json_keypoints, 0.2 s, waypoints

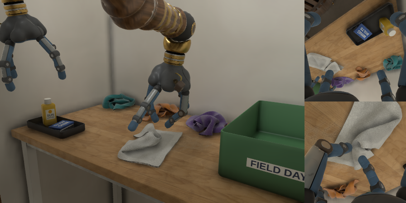R 478 -118 90, 0 19 -98, 9 98 19, 25, tips 0 -22 179, 146 0 157, 0 23 179, -146 0 157. L 317 251 226, 21 -1 -98, -17 99 -4, 180, tips 0 100 179, 99 0 179, 0 -99 179, -100 0 179. Base. Camera -181 -481 339, 83 50 -25, 52 -86 0
{"right": {"points": [478.4, -140.3, 207.6, 475.8, -139.9, 85.5, 480.0, -95.5, 94.0], "thumb": [0.0, -22.3, 178.7], "index": [146.0, -0.1, 157.4], "middle": [0.4, 22.6, 178.7], "ring": [-146.4, 0.1, 157.2]}, "left": {"points": [292.3, 251.7, 343.5, 300.5, 349.3, 221.9, 333.6, 152.5, 230.2], "thumb": [0.0, 100.0, 179.1], "index": [99.3, 0.2, 178.8], "middle": [0.0, -99.4, 178.8], "ring": [-99.9, 0.1, 178.7]}, "base": [0.0, 0.0, 0.000]}

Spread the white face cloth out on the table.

{"right": {"points": [476.1, -131.3, 209.0, 472.6, -133.6, 86.9, 480.8, -89.7, 94.3], "thumb": [0.0, -22.6, 178.5], "index": [145.5, -0.1, 157.8], "middle": [0.4, 22.7, 178.7], "ring": [-146.3, 0.1, 157.3]}, "left": {"points": [292.1, 251.8, 343.5, 300.4, 349.5, 221.9, 333.5, 152.4, 230.3], "thumb": [0.0, 99.8, 179.1], "index": [99.7, 0.3, 178.7], "middle": [0.0, -99.6, 178.6], "ring": [-99.8, 0.2, 178.9]}, "base": [0.0, 0.2, 0.000]}
